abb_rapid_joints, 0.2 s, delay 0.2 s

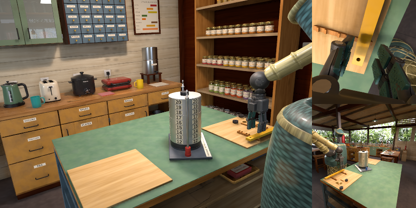R joints 159 42 17 126 -57 -57 126, 570 -305 82, 0 0 -100, -99 -12 0, 46. Torso joints 536. Camera -212 561 529, 88 -38 -27, -41 -91 -6
MoveAbsJ [158.8,42.3,16.7,126.3,-57.0,-57.0,125.9], vmax, fine, tool0;
g_MoveTo 46.1;
Set_torso [536.2];

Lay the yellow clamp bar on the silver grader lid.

MoveAbsJ [161.3,47.9,12.0,122.8,-59.6,-60.7,118.9], vmax, fine, tool0;
